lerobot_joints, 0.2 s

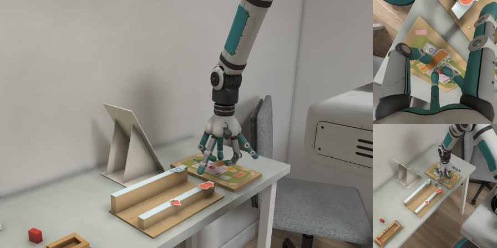R joints 17 52 101 1 27 -7, 557 -151 55, 0 1 -100, 98 -20 0, 29, tips 0 -25 133, 107 -35 134, 13 18 133, -12 17 133, -108 -35 134. Torso joints 777. Base. Camera -10 630 451, 65 -71 -28, -74 -68 2
{"j1.pos": 17.2, "j2.pos": 52.0, "j3.pos": 101.2, "j4.pos": 1.3, "j5.pos": 27.0, "j6.pos": -7.1, "grip.pos": 19, "thumb_x.pos": 0.0, "thumb_y.pos": -25.5, "thumb_z.pos": 133.0, "index_x.pos": 107.3, "index_y.pos": -34.7, "index_z.pos": 134.2, "middle_x.pos": 13.1, "middle_y.pos": 17.6, "middle_z.pos": 132.7, "ring_x.pos": -12.0, "ring_y.pos": 16.9, "ring_z.pos": 132.5, "little_x.pos": -107.6, "little_y.pos": -35.3, "little_z.pos": 133.9, "t1.pos": 776.6, "forward.pos": 0.0, "left.pos": 0.0, "turn_left.pos": 0.0}

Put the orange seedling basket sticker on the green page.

{"j1.pos": 20.0, "j2.pos": 55.6, "j3.pos": 97.3, "j4.pos": 0.4, "j5.pos": 27.2, "j6.pos": -9.2, "grip.pos": 18, "thumb_x.pos": 0.0, "thumb_y.pos": -24.7, "thumb_z.pos": 132.0, "index_x.pos": 110.1, "index_y.pos": -35.5, "index_z.pos": 131.9, "middle_x.pos": 12.6, "middle_y.pos": 16.5, "middle_z.pos": 131.6, "ring_x.pos": -11.6, "ring_y.pos": 16.6, "ring_z.pos": 132.3, "little_x.pos": -109.9, "little_y.pos": -36.2, "little_z.pos": 131.7, "t1.pos": 776.6, "forward.pos": 0.0, "left.pos": -0.1, "turn_left.pos": 0.0}
